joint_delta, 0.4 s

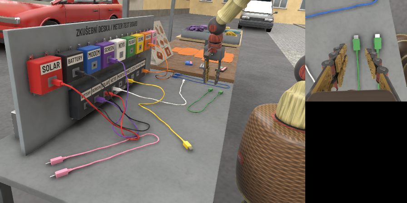R joints 51 -3 40 103 -20 36 84, 286 -408 70, -11 -19 -97, -87 49 0, 40. Torso joints 107. Base. Camera 539 814 435, 3 -92 -39, -99 -7 8

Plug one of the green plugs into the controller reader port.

R504514514496489478510485 B500500500
